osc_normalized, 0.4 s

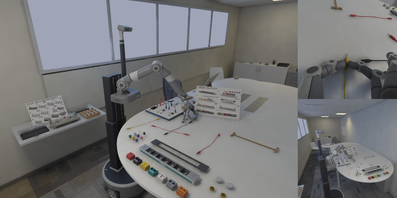R 776 151 12, 63 -42 -65, -45 -88 13, 4, tips 0 -16 159, 30 115 164, 0 11 160, -30 120 162. Base. Camera 1250 -1361 798, -51 79 -35, 84 54 -2

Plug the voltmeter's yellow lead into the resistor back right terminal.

[0.000, 0.004, 0.078, 0.000, 0.000, 0.000, 1.00, 0.000, -0.007, 0.003, 0.000, -0.056, 0.035, 0.000, 0.010, 0.012, 0.000, -0.039, 0.023, 0.000, 0.000, 0.000]
